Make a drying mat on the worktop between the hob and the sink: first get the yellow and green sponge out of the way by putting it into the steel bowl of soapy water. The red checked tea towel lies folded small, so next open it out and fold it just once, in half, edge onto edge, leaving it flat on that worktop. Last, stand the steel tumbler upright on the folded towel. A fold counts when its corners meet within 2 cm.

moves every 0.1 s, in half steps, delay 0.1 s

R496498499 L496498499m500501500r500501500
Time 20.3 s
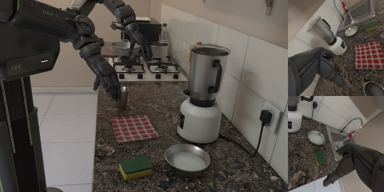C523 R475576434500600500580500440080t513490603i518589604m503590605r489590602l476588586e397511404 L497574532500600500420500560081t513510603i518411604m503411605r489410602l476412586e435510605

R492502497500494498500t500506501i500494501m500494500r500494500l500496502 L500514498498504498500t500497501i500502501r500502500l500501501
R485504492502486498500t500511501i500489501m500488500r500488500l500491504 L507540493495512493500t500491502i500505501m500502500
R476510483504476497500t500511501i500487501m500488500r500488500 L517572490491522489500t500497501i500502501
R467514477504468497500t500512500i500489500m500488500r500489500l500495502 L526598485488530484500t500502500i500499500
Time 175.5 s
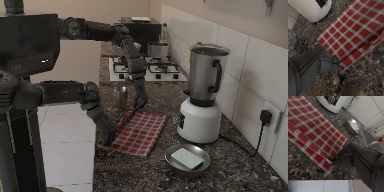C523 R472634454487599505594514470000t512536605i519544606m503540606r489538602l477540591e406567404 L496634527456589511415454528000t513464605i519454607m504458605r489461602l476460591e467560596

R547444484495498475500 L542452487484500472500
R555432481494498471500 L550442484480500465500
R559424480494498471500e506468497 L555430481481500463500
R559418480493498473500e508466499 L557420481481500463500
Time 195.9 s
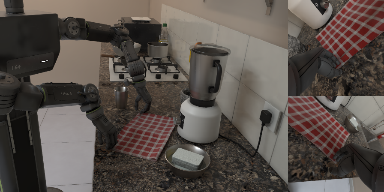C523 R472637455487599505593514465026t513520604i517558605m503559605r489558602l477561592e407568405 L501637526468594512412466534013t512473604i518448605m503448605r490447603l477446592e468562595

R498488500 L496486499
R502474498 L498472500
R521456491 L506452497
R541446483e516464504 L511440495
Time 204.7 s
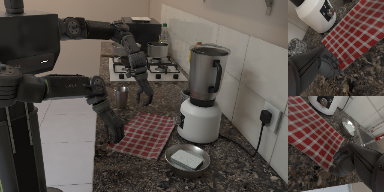C523 R478628452487599505592514465026t513520604i517559605m503559605r489558602l477561592e409563406 L503627525468594512412466534013t512473604i518448605m503448605r490447603l477446592e468557596

hold
hold
hold
hold
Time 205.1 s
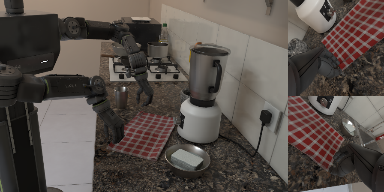C523 R478628452487599505592514465026t513520604i517559605m503559605r489558602l477561592e409563406 L503627525468594512412466534013t512473604i518448605m503448605r490447603l477446592e468557596

hold
hold
hold
hold
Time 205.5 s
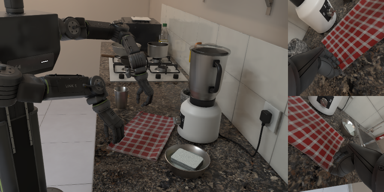C523 R478628452487599505592514465026t513520604i517559605m503559605r489558602l477561592e409563406 L503627525468594512412466534013t512473604i518448605m503448605r490447603l477446592e468557596

hold
hold
hold
hold
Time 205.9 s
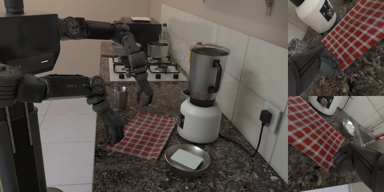C523 R478628452487599505592514465026t513520604i517559605m503559605r489558602l477561592e409563406 L503627525468594512412466534013t512473604i518448605m503448605r490447603l477446592e468557596

hold
hold
hold
hold
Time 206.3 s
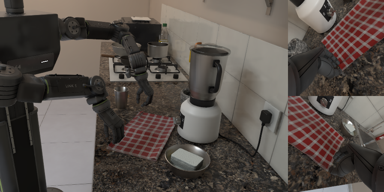C523 R478628452487599505592514465026t513520604i517559605m503559605r489558602l477561592e409563406 L503627525468594512412466534013t512473604i518448605m503448605r490447603l477446592e468557596

hold
hold
hold
hold
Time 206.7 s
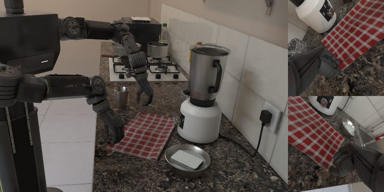C523 R478628452487599505592514465026t513520604i517559605m503559605r489558602l477561592e409563406 L503627525468594512412466534013t512473604i518448605m503448605r490447603l477446592e468557596

hold
hold
hold
hold
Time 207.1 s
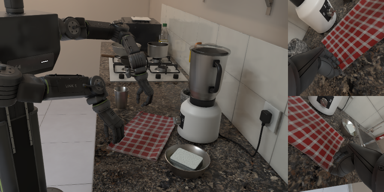C523 R478628452487599505592514465026t513520604i517559605m503559605r489558602l477561592e409563406 L503627525468594512412466534013t512473604i518448605m503448605r490447603l477446592e468557596

hold
hold
hold
hold
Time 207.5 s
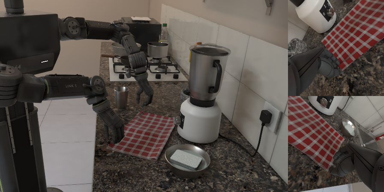C523 R478628452487599505592514465026t513520604i517559605m503559605r489558602l477561592e409563406 L503627525468594512412466534013t512473604i518448605m503448605r490447603l477446592e468557596

hold
hold
hold
hold
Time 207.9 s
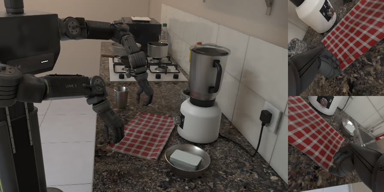C523 R478628452487599505592514465026t513520604i517559605m503559605r489558602l477561592e409563406 L503627525468594512412466534013t512473604i518448605m503448605r490447603l477446592e468557596

hold
hold
hold
hold
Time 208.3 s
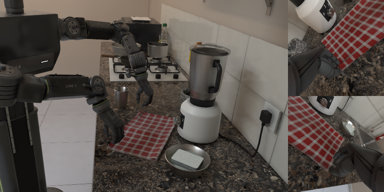C523 R478628452487599505592514465026t513520604i517559605m503559605r489558602l477561592e409563406 L503627525468594512412466534013t512473604i518448605m503448605r490447603l477446592e468557596

hold
hold
hold
hold
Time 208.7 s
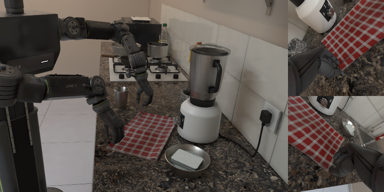C523 R478628452487599505592514465026t513520604i517559605m503559605r489558602l477561592e409563406 L503627525468594512412466534013t512473604i518448605m503448605r490447603l477446592e468557596

hold
hold
hold
hold
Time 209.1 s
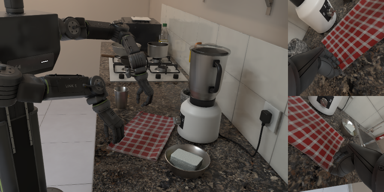C523 R478628452487599505592514465026t513520604i517559605m503559605r489558602l477561592e409563406 L503627525468594512412466534013t512473604i518448605m503448605r490447603l477446592e468557596

hold
R499472496 L494486503498510498500t501503500i500497500m500497500r500497500l500497500
R500446486 L487474506497520496500t501509500i500491500m500491500r500492500l500491500
R502424458e487442474 L483460510493530493500t500514500i500486500m500486500r500489500l500489500
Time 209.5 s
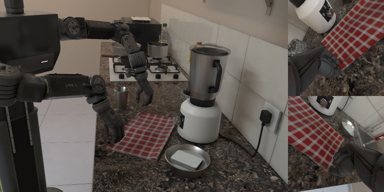C523 R478627452487599505592514465026t513520604i517559605m503559605r489558602l477561592e409563405 L502626526469594513413466536016t513475605i518446605m503446605r490445603l477444592e468557596

R503418430e476426465 L476450511493538493500t500517500i500483500m500485500r500485500l500484500
R506418406e467428459 L476444513491544491500t500518500i500483500m500483500r500483500l500485499
R507422400e463442461 L474440513491546491500t500518500i500483500m500483500r500482499l500486497
R508434412 L474442513489548490500t500518499i500484499m500482500r500484499l501489496
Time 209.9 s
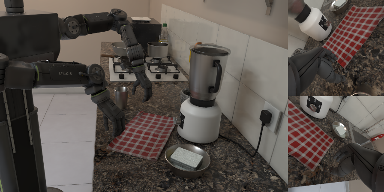C523 R479614441487599505593514465026t513520604i517559605m503559605r489558602l477561592e406552400 L500618528476596515422472556058t513495605i518425606m503426605r490426603l477424591e466543599

R505448432 L474446515489548490500i500489498r500487499l500491496e463412507
R501468460 L474456517489548490500i500495499r500492500l500493496
L471468520491548491500m500498500
R499494494 L469476520491548491500
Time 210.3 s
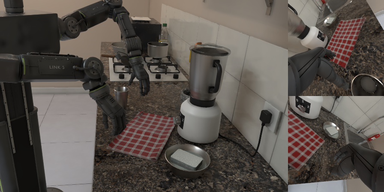C523 R480606430487599505593514465026t513520604i517559605m503559605r489558602l477561592e401547396 L496610530486598514439480577081t513510603i518411604m503411605r489410602l477413586e460527600

R498498498 L469482520491548491500
L467484520491548491500
L467486520491548491500l500501501
L467486520491548491500
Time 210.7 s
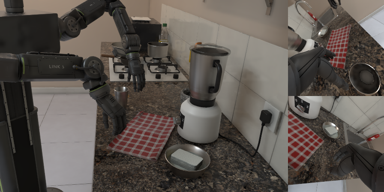C523 R481605429487599505592514465026t513520604i517559605m503559605r489558602l477561592e400546395 L491607533495599512462487592081t513510603i518411604m503410605r489410602l477412585e454519601

L467486520489548490500l499500500
L467486520489548490500
L467486520491548491500l500499500
L469486520491550491500
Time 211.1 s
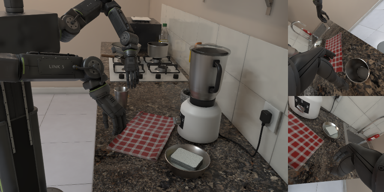C523 R481605430487599505592514465026t513520604i517559605m503559605r489558602l477561592e400546395 L487605537503600506487494599081t513510603i518411604m503410605r489410602l476413586e446520606

L469486520491550491500
L469488520489548489500
L469490520490546487500
L469494520490546483500
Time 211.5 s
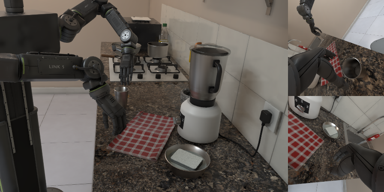C523 R481605430487599505592514465026t513520604i517559605m503559605r489558602l477561592e400546395 L482603540510600499515500599081t513510603i518411604m503410605r489410602l476412586e440524610

R496498499 L471496518488544480500
L471498518487542478500
L473498519487542476500
L473498519487542476500
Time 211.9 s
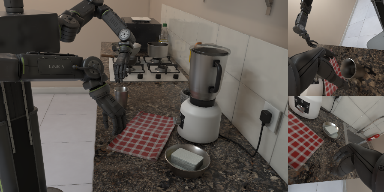C523 R480605430487599505592514465026t513520604i517559605m503559605r489558602l477561592e400546395 L478603543520597488539503592081t513510603i518411604m503410605r489410602l476412586e433527613

L473498519487542476500
L474500517487542476500
L474500517487540478500
L478500515488536480500
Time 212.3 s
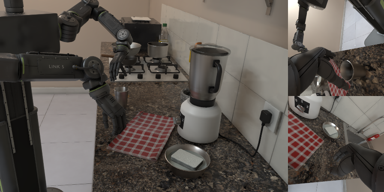C523 R480605429487599505592514465026t513520604i517559605m503559605r489558602l477561592e400546395 L474603545529593475561503579081t513510603i518411604m503410605r489410602l476412586e426530615

L482500514492530483500
L487498508495520489500
hold
hold
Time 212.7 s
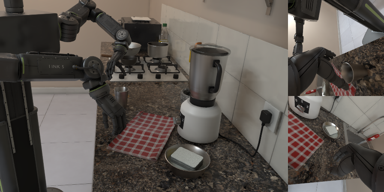C523 R480605430487599505592514465026t513520604i517559605m503559605r489558602l477561592e400546395 L472603547532589466572500569081t513510603i518411604m503410605r489410602l476412586e422533616

hold
hold
hold
hold
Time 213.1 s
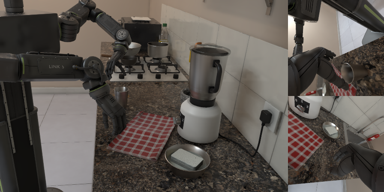C523 R481605429487599505592514465026t513520604i517559605m503559605r489558602l477561592e400546395 L472602547532588466573500568081t513510603i518411604m503410605r489410602l476412586e422533616

hold
hold
hold
hold
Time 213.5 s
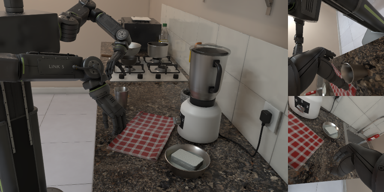C523 R480605430487599505592514465026t513520604i517559605m503559605r489558602l477561592e400546395 L472602547532588466573500568081t513510603i518411604m503410605r489410602l476412586e422533616

hold
hold
hold
hold
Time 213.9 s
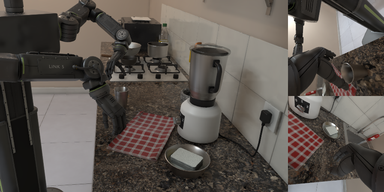C523 R480605430487599505592514465026t513520604i517559605m503559605r489558602l477561592e400546395 L472602547532588466573500568081t513510603i518411604m503410605r489410602l476412586e422533616

hold
hold
hold
hold
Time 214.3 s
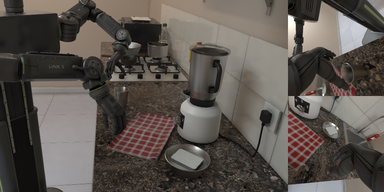C523 R480605430487599505592514465026t513520604i517559605m503559605r489558602l477561592e400546395 L472602547532588466573500568081t513510603i518411604m503410605r489410602l476412586e422533616

hold
hold
hold
hold
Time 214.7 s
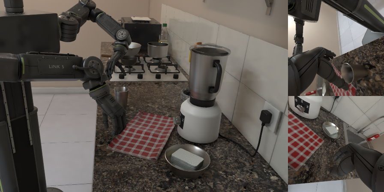C523 R480605430487599505592514465026t513520604i517559605m503559605r489558602l477561592e400546395 L472602547532588466573500568081t513510603i518411604m503410605r489410602l476412586e422533616

hold
hold
hold
hold
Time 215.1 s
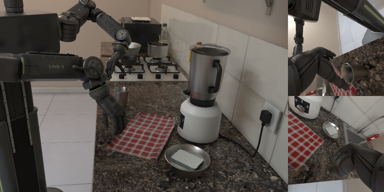C523 R480605430487599505592514465026t513520604i517559605m503559605r489558602l477561592e400546395 L472602547532588466573500568081t513510603i518411604m503410605r489410602l476412586e422533616

hold
hold
hold
hold
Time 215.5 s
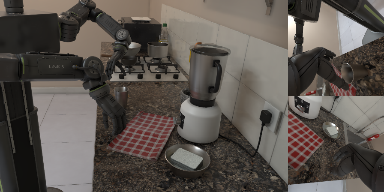C523 R480605430487599505592514465026t513520604i517559605m503559605r489558602l477561592e400546395 L472602547532588466573500568081t513510603i518411604m503410605r489410602l476412586e422533616

hold
hold
hold
hold
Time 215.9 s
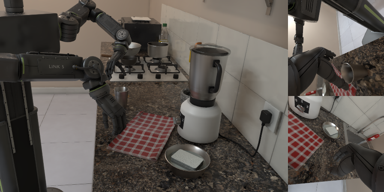C523 R480605430487599505592514465026t513520604i517559605m503559605r489558602l477561592e400546395 L472602547532588466573500568081t513510603i518411604m503410605r489410602l476412586e422533616

hold
hold
hold
hold
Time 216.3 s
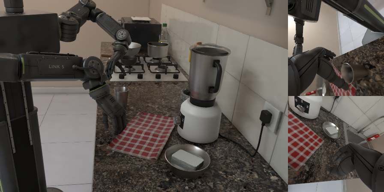C523 R480605430487599505592514465026t513520604i517559605m503559605r489558602l477561592e400546395 L472602547532588466573500568081t513510603i518411604m503410605r489410602l476412586e422533616

hold
hold
hold
hold
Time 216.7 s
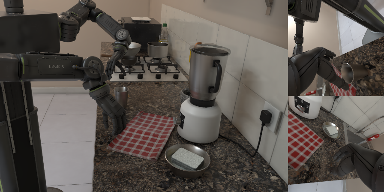C523 R480605430487599505592514465026t513520604i517559605m503559605r489558602l477561592e400546395 L472602547532588466573500568081t513510603i518411604m503410605r489410602l476412586e422533616

hold
hold
hold
hold
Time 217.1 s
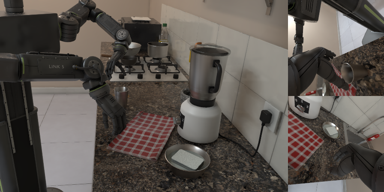C523 R480605430487599505592514465026t513520604i517559605m503559605r489558602l477561592e400546395 L472602547532588466573500568081t513510603i518411604m503410605r489410602l476412586e422533616

hold
hold
hold
hold
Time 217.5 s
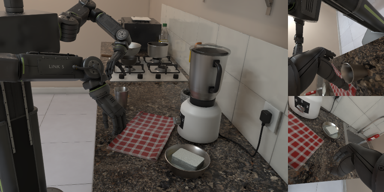C523 R480605430487599505592514465026t513520604i517559605m503559605r489558602l477561592e400546395 L472602547532588466573500568081t513510603i518411604m503410605r489410602l476412586e422533616

hold
hold
hold
hold
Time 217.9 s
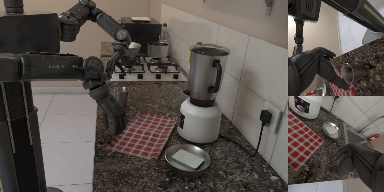C523 R480605430487599505592514465026t513520604i517559605m503559605r489558602l477561592e400546395 L472602547532588466573500568081t513510603i518411604m503410605r489410602l476412586e422533616

hold
hold
hold
hold
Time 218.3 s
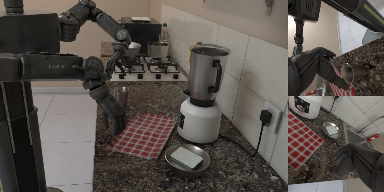C523 R480605430487599505592514465026t513520604i517559605m503559605r489558602l477561592e400546395 L472602547532588466573500568081t513510603i518411604m503410605r489410602l476412586e422533616

hold
L503516490
L511536481
L520560470
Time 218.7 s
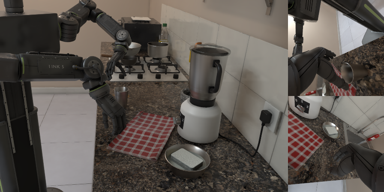C523 R480605430487599505592514465026t513520604i517559605m503559605r489558602l477561592e400546395 L472604546532588466573500568081t513510603i518411604m503410605r489410602l476412586e423533616

L527572465
L529576465
L524572469
L520560474
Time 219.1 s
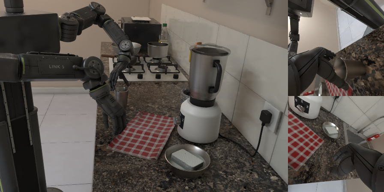C523 R481605430487599505592514465026t513520604i517559605m503559605r489558602l477561592e400546395 L477616541531588465573501568081t513510603i518411604m503410605r489410602l476412586e435538614

L513546481
L506526489
hold
hold
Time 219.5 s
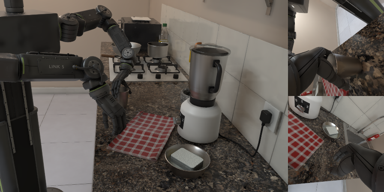C523 R480605429487599505592514465026t513520604i517559605m503559605r489558602l477561592e400546395 L480623538531588466573500568081t513511603i518411604m503410605r489410602l476412586e443541612

hold
Lt500495502m500502500r500502500l500502501
Lm500508500r500508500l500506503
L498500500m500512500r500512500l500508504
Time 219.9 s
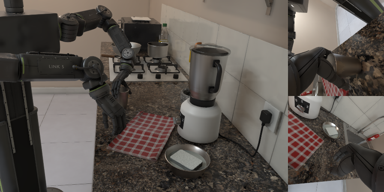C523 R480605430487599505592514465026t513520604i517559605m503559605r489558602l477561592e400546395 L480623538532588466573500568081t512510603i518411604m503412605r490411602l476413586e443542612

Lm500512500r500512500
Lm500512500r500512500l501507503
Lt501494502i500503501m500499500r500499500l500501500
Lt501484503i500508502m500498500l500499500
